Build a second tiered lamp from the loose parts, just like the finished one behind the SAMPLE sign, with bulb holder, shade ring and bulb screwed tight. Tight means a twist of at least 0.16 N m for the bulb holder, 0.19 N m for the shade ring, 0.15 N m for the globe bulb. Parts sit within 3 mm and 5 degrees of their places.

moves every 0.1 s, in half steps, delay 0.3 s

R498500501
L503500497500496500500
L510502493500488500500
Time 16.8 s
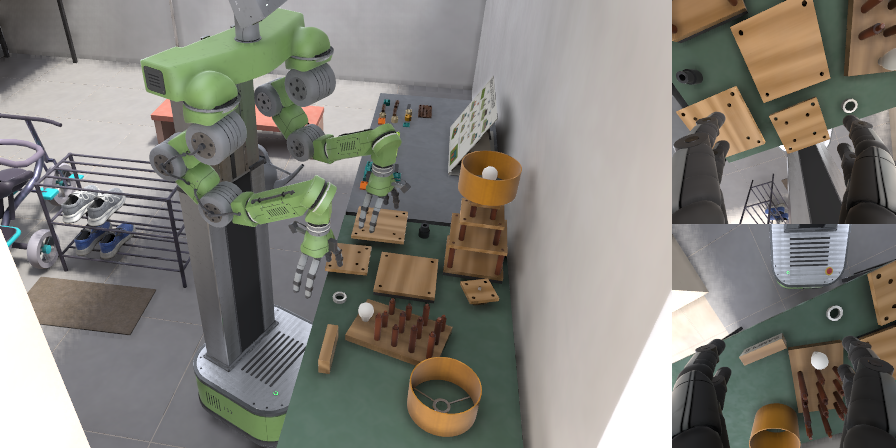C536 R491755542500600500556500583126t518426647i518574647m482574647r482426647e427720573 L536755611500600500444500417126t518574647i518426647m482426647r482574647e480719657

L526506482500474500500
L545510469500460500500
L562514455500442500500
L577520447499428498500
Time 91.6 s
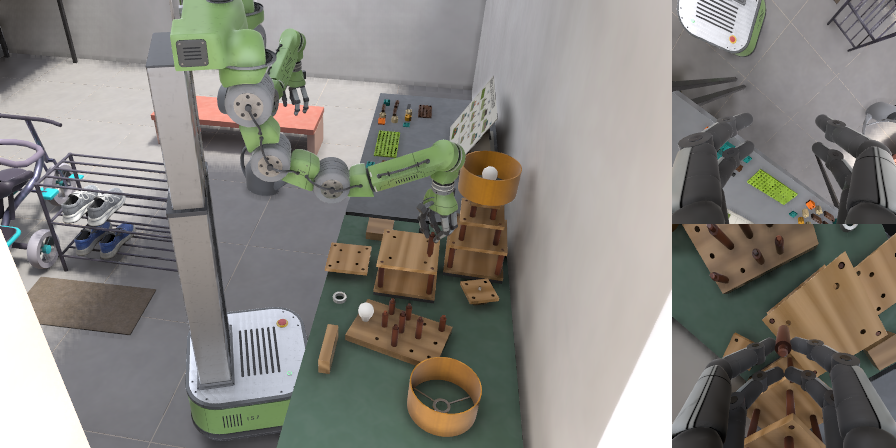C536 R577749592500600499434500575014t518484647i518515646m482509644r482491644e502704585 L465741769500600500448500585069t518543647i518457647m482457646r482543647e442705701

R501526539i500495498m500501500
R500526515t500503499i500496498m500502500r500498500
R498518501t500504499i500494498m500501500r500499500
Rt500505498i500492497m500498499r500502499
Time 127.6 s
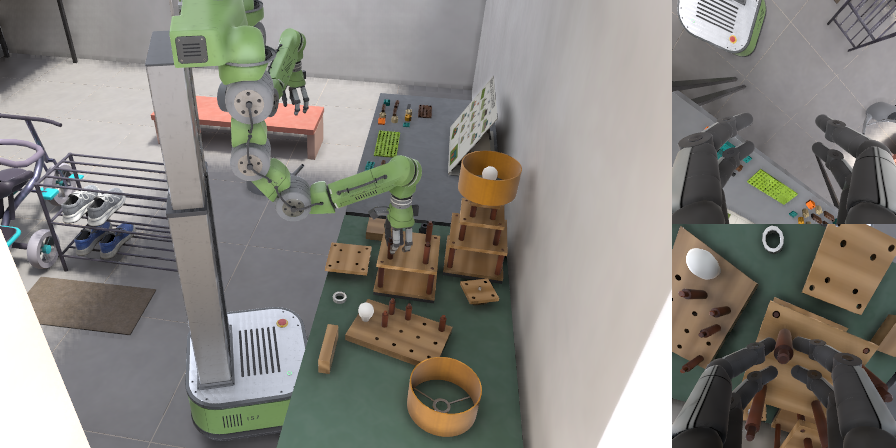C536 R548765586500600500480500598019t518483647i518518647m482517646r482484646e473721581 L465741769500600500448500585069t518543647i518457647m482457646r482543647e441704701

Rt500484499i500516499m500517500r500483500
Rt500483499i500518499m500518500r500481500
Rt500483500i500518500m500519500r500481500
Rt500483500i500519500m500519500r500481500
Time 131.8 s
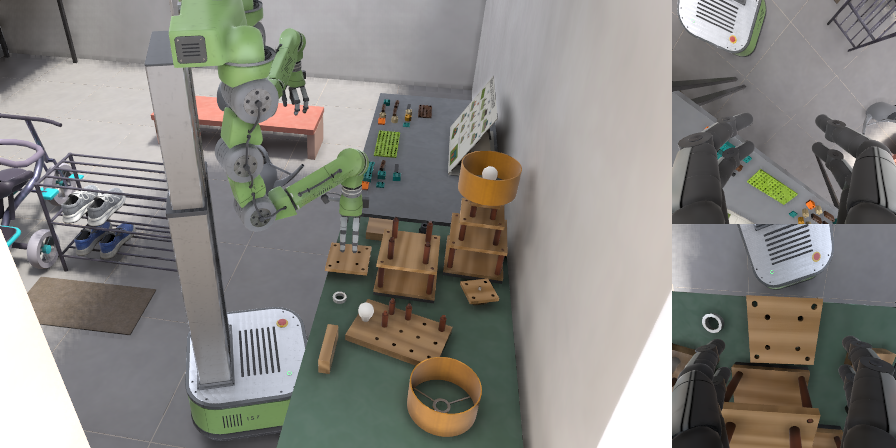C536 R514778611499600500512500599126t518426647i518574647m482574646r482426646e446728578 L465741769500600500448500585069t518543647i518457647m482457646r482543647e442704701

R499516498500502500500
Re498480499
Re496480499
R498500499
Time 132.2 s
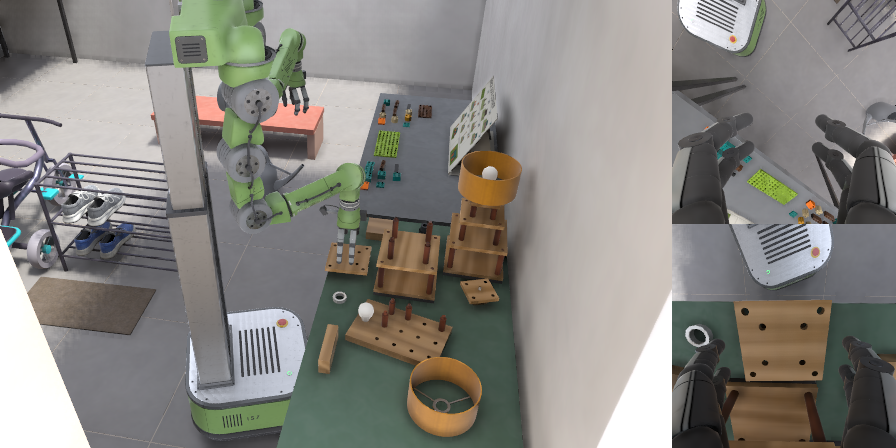C536 R513785611500600500516500599126t518426647i518574647m482574646r482426646e445729577 L465741769500600500448500585069t518543647i518457647m482457646r482543647e442704701

Re495482497
Re495480497
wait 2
Rt500498499i500502499m500501499r500499499
Rt500491495i500509496m500509496r500491496
Rt500482488i500519489m500519489r500481489
Rt500478484i500524485m500524485r500476485
Rt500481485i500520486m500520486r500480486
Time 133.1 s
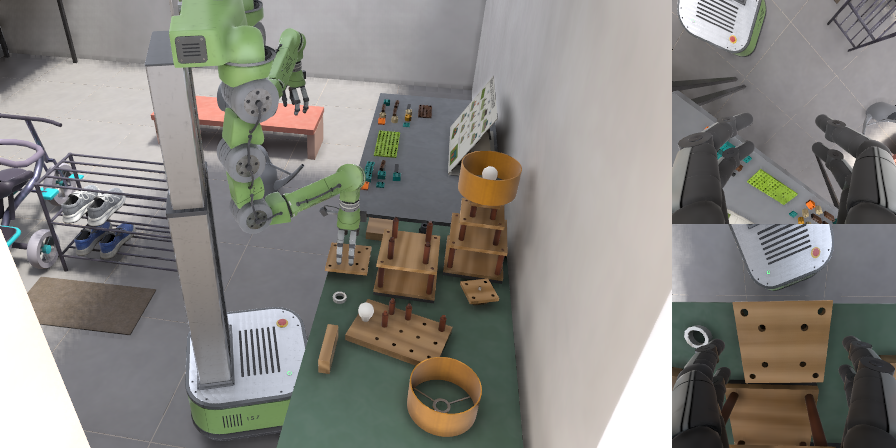C536 R513786611500600500516500599126t518420644i518579644m482579644r482421644e445729577 L465741769500600500448500585069t518543647i518457647m482457646r482543647e442704701

Rt500490491
Rm500505496
hold
hold
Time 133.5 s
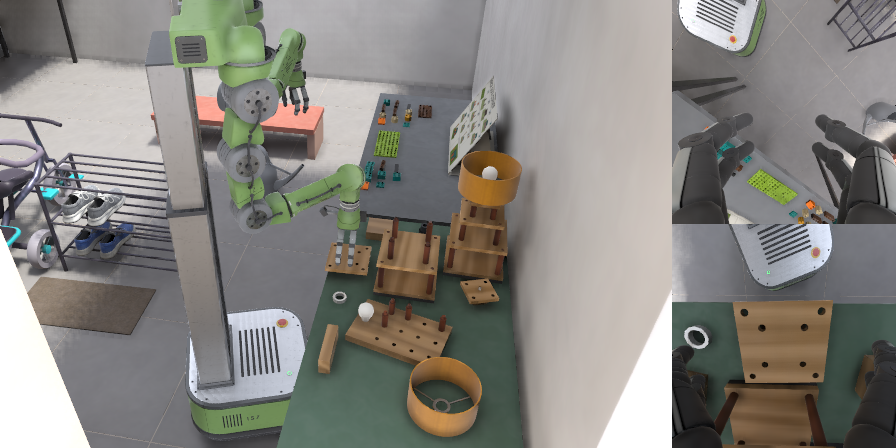C536 R513786611500600500516500599126t518399627i518601630m482602629r482399629e445729577 L465741769500600500448500585069t518543647i518457647m482457646r482543647e442704701

R501512498t500506505i500494504m500494504r500506504
R503526497t500511509i500488508m500487508r500512508
R503540497t500512510i500487508m500487508r500512508
R501546498t500512509i500489507m500488507r500511507
R499540498t500505504i500491506r500509506
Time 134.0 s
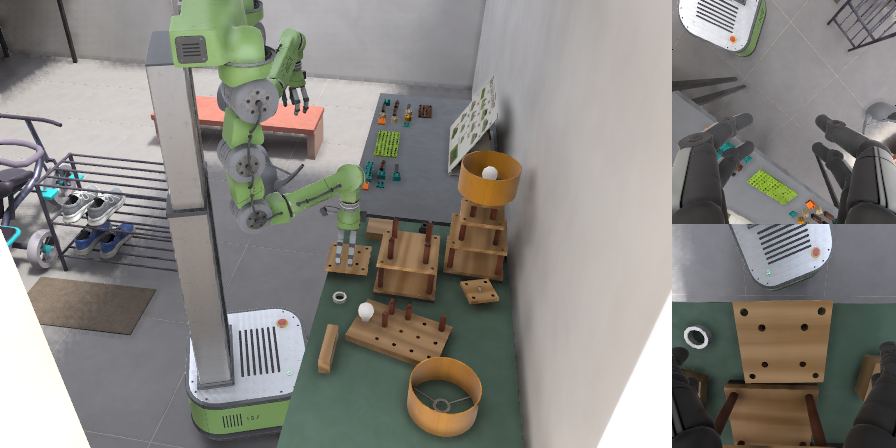C536 R514788611500600500516500599126t518404632i518596633m482597633r482403633e445729577 L465741769500600500448500585069t518543647i518457647m482457646r482543647e442704701

R498526499t500504503m500495504r500508505
R498512499t500504503i500496503m500497503
Rm500497502
R499500498t500503501i500493503m500495502r500506503
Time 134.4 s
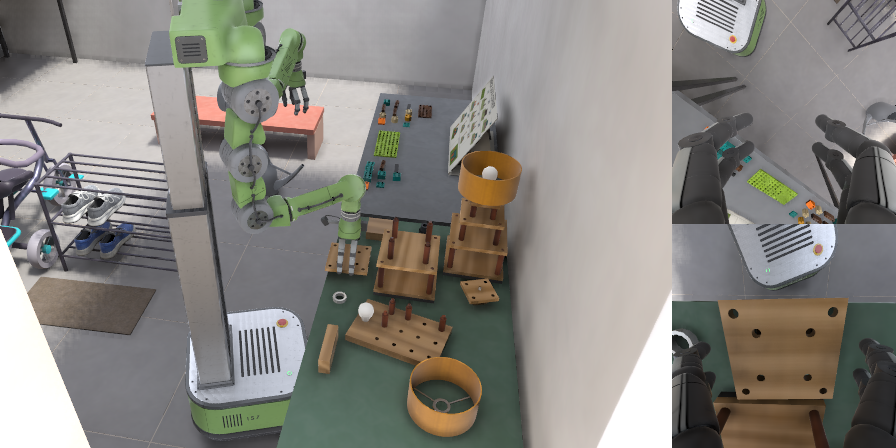C536 R514796611499600500516501599126t518414640i518585640m482586639r482414640e445729577 L465741769500600500448500585069t518543647i518457647m482457646r482543647e442704701

Rt500501500i500499500m500498501r500501500
Rt500502501i500497502m500498502r500502502
Rt500503502i500497502m500498502r500503502
Rm500496503r500504503
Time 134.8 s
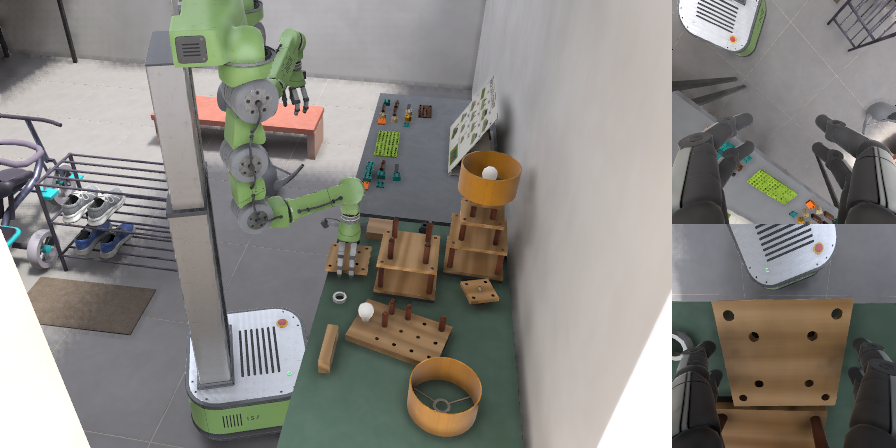C536 R514797611500600500516500599126t518419642i518580643m482581642r482420643e445729577 L465741769500600500448500585069t518543647i518457647m482457646r482543647e442704701

Rt500504502i500495503m500494503r500507503
Rt500503502i500496502m500494503r500506502
Rt500503502i500495501m500494502r500506501
Rt500503502i500495501m500495501r500499500
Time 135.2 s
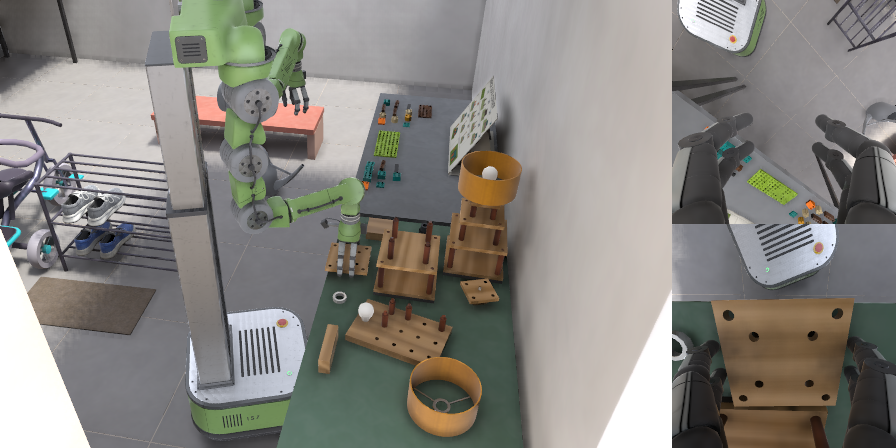C536 R514797611500600500516500599126t518423645i518576646m482577645r482425646e445729577 L465741769500600500448500585069t518543647i518457647m482457646r482543647e442704701

Rt500504501i500501500m500501500
Rt500505501
Rt500509503i500482505m500483505r500519505
Rt500519505i500461506m500464506r500536506
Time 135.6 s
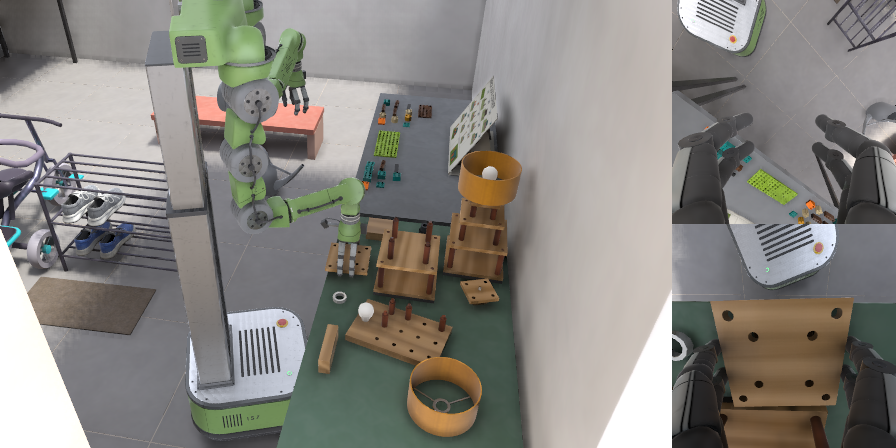C536 R514797611500600500516500599126t518425646i518573646m482573646r482424646e445729577 L465741769500600500448500585069t518543647i518457647m482457646r482543647e442704701

Rt500529505i500447503m500450504r500549504
R498498499t500530505i500450503m500453504
R499488498i500452503m500455504
R499478498i500453503
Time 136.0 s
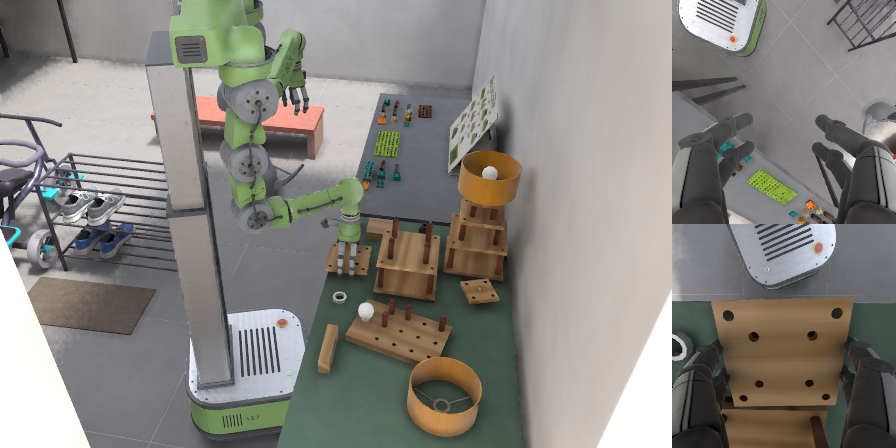C536 R514797611500600500516500599126t518428647i518570647m482570647r482428647e445729577 L465741769500600500448500585069t518543647i518457647m482457646r482543647e442704701

R499468498
R497466497500502500500
R499464498
R499464498
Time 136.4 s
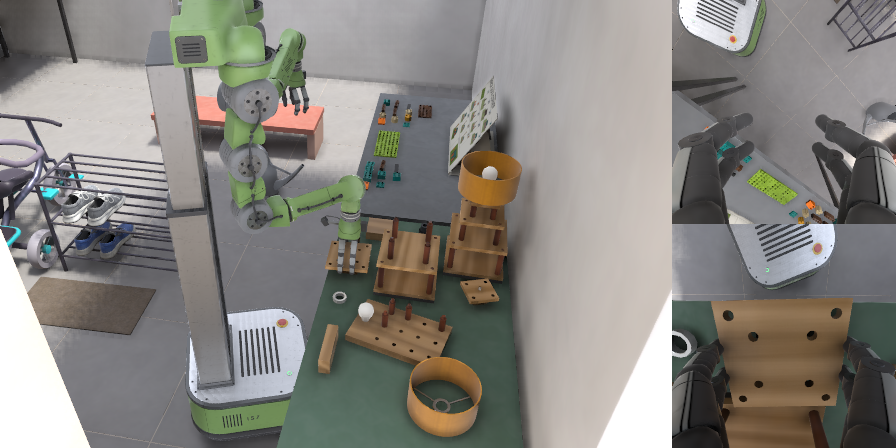C536 R514793611500600500516500599126t518428647i518570647m482570647r482428647e445729577 L465741769500600500448500585069t518543647i518457647m482457646r482543647e442704701

R500464500
R499462498
R501460498
R501454498
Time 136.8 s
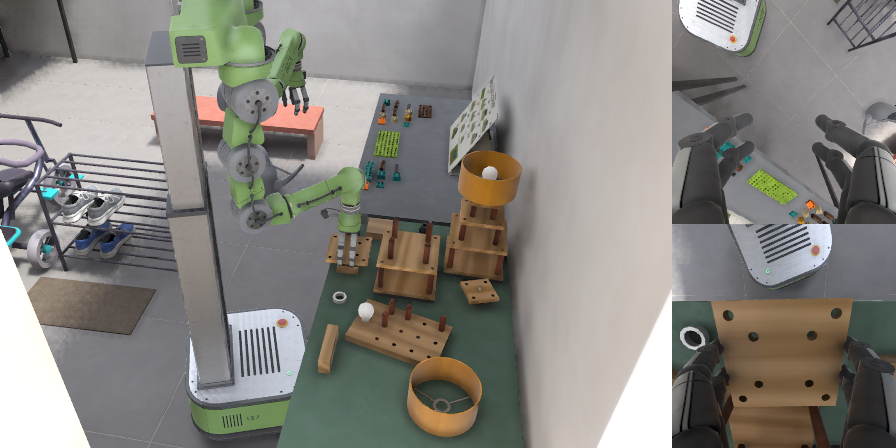C536 R514786611500600500517500599126t518428647i518570647m482570647r482428647e445729577 L465741769500600500448500585069t518543647i518457647m482457646r482543647e442704701

R506434498
R512414497500502500500
R518414497
R522426498
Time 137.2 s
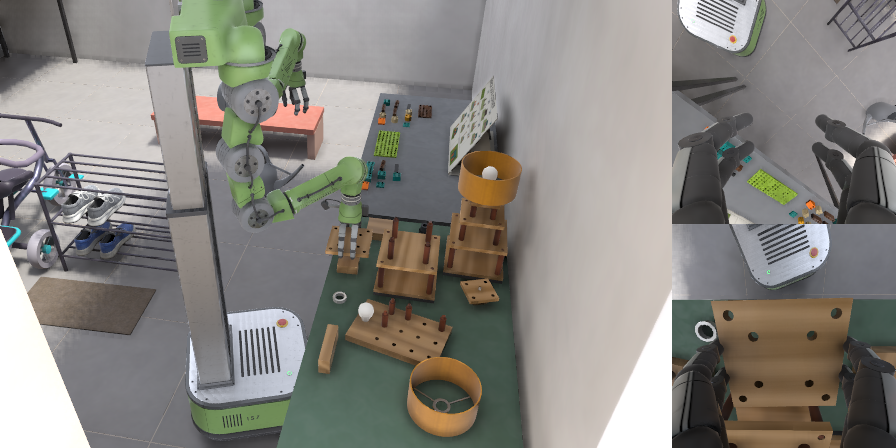C536 R515776611500600500517500599126t518428647i518570647m482570647r482428647e447728578 L465741769500600500448500585069t518543647i518457647m482457646r482543647e442704701

R524432497
R542436492m500456504r500549504
R568440485500502500500
R591450470
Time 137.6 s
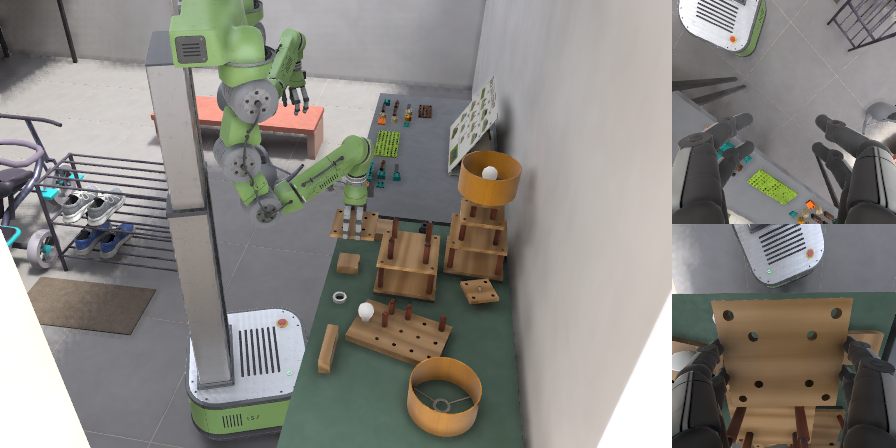C536 R519759611500600500518500598126t518428647i518570647m482570647r482428647e453724581 L465741769500600500448500585069t518543647i518457647m482457646r482543647e442704701

R603464452500502500500
R609476444
R611482446499502498500
R596492458
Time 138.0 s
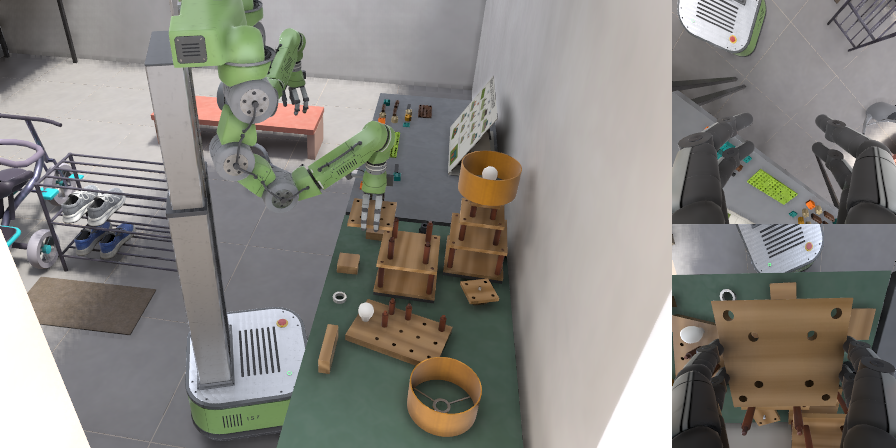C536 R536750605499600500519500598126t518428647i518570647m482570647r482428647e468715585 L465741770500600500448500585069t518543647i518457647m482457646r482543647e442704701

R573508473
R546522487
R519528495
R503520497
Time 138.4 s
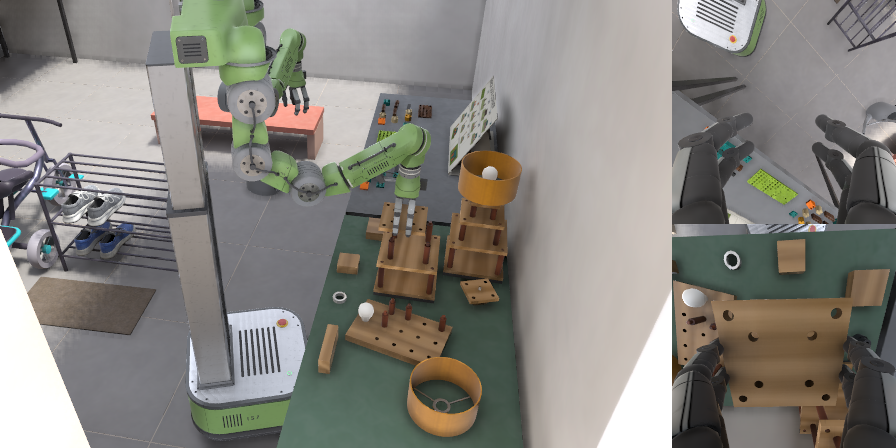C536 R558749596498600500520500598126t518428647i518570647m482570647r482428647e485711585 L465741769500600500448500585069t518543647i518457647m482457646r482543647e441704701

R498508499
hold
hold
R499500498
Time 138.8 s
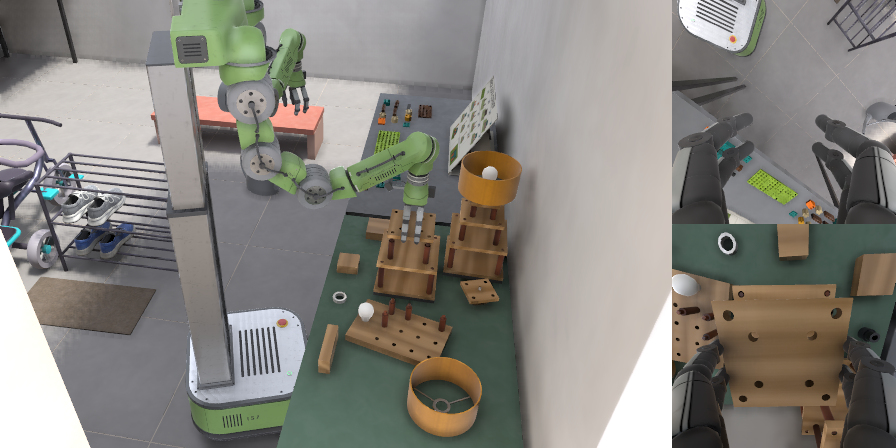C536 R559753596499600500520500598126t518428647i518570647m482570647r482428647e487714585 L465741769500600500448500585069t518543647i518457647m482457646r482543647e441704701

R500506500500502500500r500550504
R500510500501504502500
R500514500
R499516498
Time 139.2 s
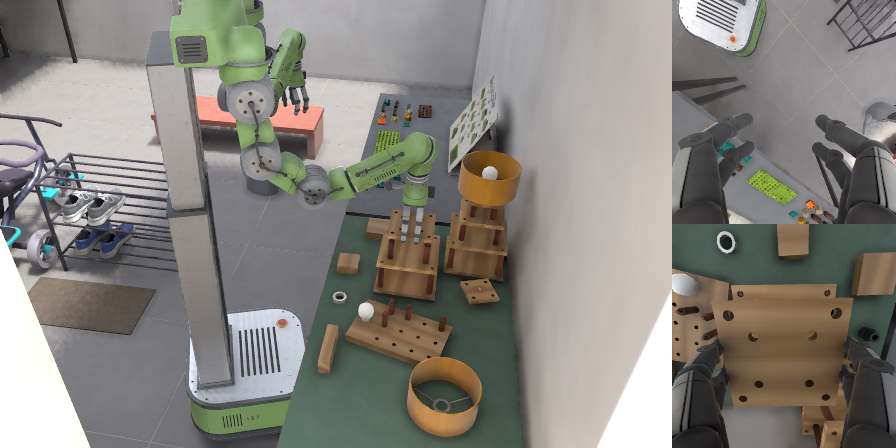C536 R559754596499600500520500598126t518428647i518570647m482570647r482428647e486714585 L465741769500600500448500585069t518543647i518457647m482457646r482543647e441704701

R499514498
R498512499
R498506499
hold
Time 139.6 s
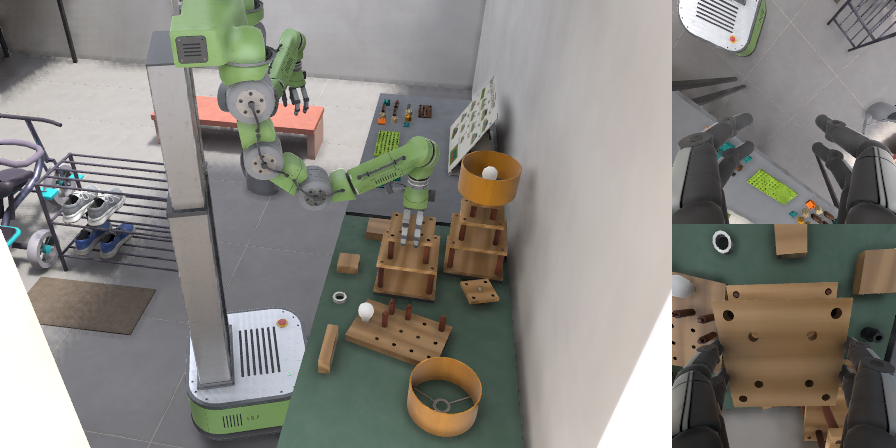C536 R559757596499600500521500598126t518428647i518570647m482570647r482428647e487715585 L465741769500600500448500585069t518543647i518457647m482457646r482543647e441704701

hold
hold
Rt500522505i500465505m500468505r500538506
R498498499t500507502i500488503m500489503r500513504
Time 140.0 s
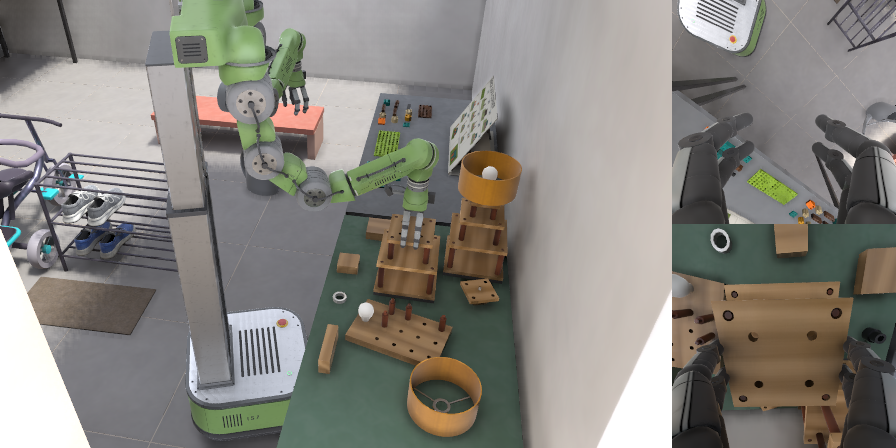C536 R559758596499600500521500598126t518428647i518570647m482571647r482428647e486716585 L465741769500600500448500585069t518543647i518457647m482457646r482543647e441704701

Rt500499500i500501500m500501500r500499500
Rt500499500r500499500
Rt500498500i500501501m500501501r500499500
Rt500499499i500501500m500501500r500499499
Rt500495498i500505498m500504498r500495498
R499496498t500493495i500508495m500508495r500492495
R499486498t500494497i500507496m500507496
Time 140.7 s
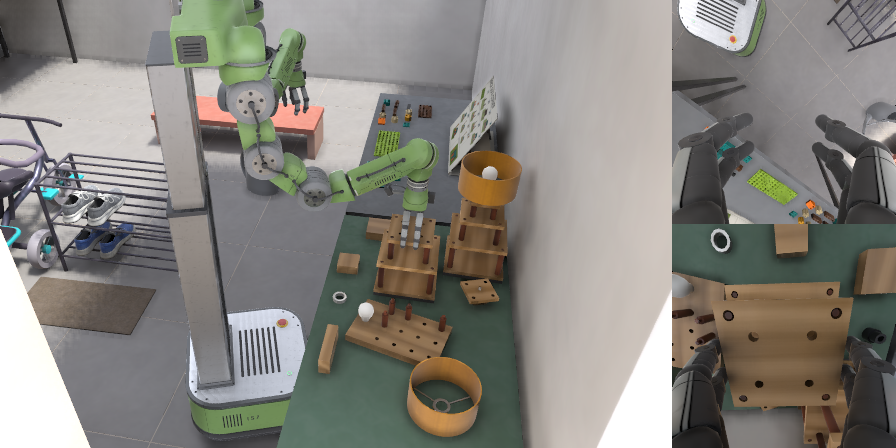C536 R559758596499600500521500598126t518425646i518574647m482574647r482425646e486716585 L465741769500600500448500585069t518543647i518457647m482457646r482543647e441704701

R499476498r500497498
R498470499
R498470499
R498478499
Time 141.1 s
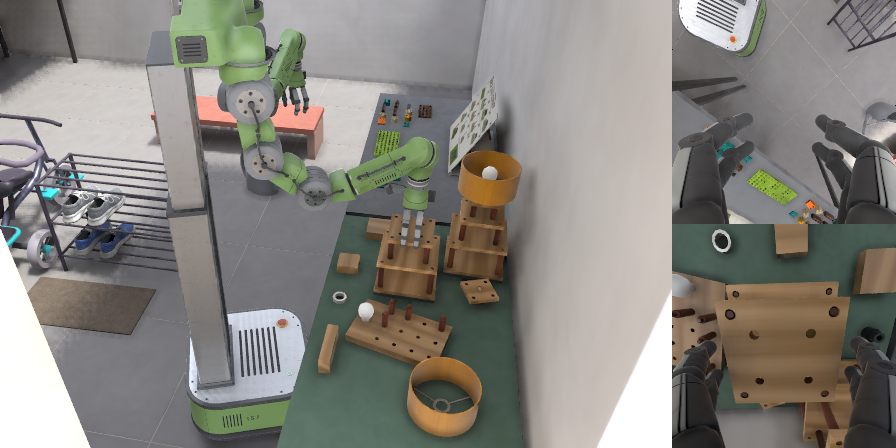C536 R559755596499600500521500598126t518418642i518581642m482581643r482418642e487715585 L465741769500600500448500585069t518543647i518457647m482457646r482543647e441704701

hold
hold
hold
R497500497500498500500t500510504i500494503m500494503r500506503
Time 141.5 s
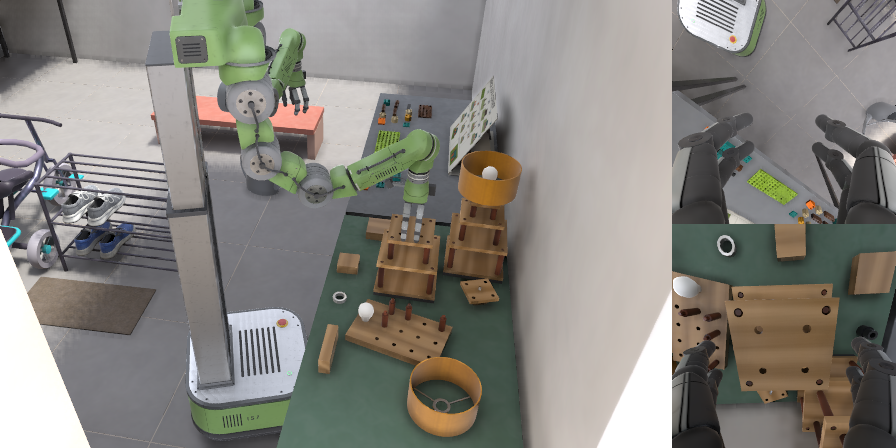C536 R559751596499600500521500598126t518417642i518582642m482581642r482418642e487713585 L465741769500600500448500585069t518543647i518457647m482457646r482543647e441704701

R496498495500496500500t500516504i500489504m500489504r500511504e496492499 Le500502500
R493498491500492500500i500488504m500488504r500512504
R490496488500490500500t500505501i500491502m500491502
R487496483500486500500t500499500i500490501m500490501r500510501
R484496480500482500500t500499500i500487500m500488500r500513500
